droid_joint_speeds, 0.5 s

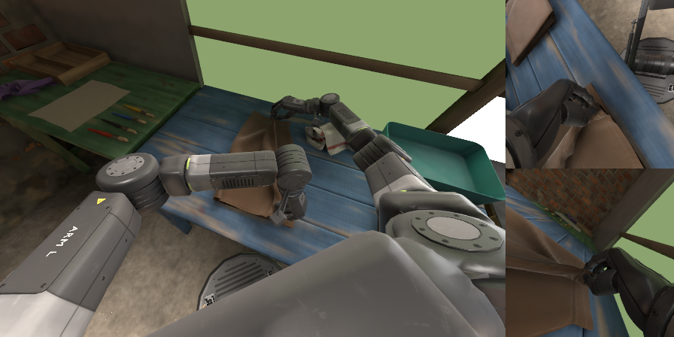R joints 53 45 -40 44 130 -58 -89, 633 -373 825, 38 39 -84, 56 62 55, 0, tips 20 48 120, 26 62 126, 3 60 125, -12 54 122, -28 56 109. L joints 76 -17 -93 91 76 -83 -25, 237 -184 826, 31 32 -90, 60 67 44, 0, tips 21 -49 120, 23 -61 127, 4 -55 124, -13 -51 122, -27 -54 109. Torso joints 257. Base. Head -22 52. Camera 96 -32 1335, 51 -23 -83, -37 -93 2

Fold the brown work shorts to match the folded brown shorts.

[-0.02, -0.02, 0.04, -0.04, 0.04, -0.03, -0.07, 1.00, 0.000, 0.000, 0.000, 0.000, 0.000, 0.000, 0.000, 0.000, 0.000, 0.000, 0.000, 0.000, 0.000, 0.000, 0.000, -0.05, -0.02, 0.01, -0.02, -0.05, -0.05, 0.00, 1.00, 0.000, 0.000, 0.000, 0.000, 0.000, 0.000, 0.000, 0.000, 0.000, 0.000, 0.000, 0.000, 0.000, 0.000, 0.000, -0.002, 0.000, 0.000, 0.000, 0.00, 0.00]
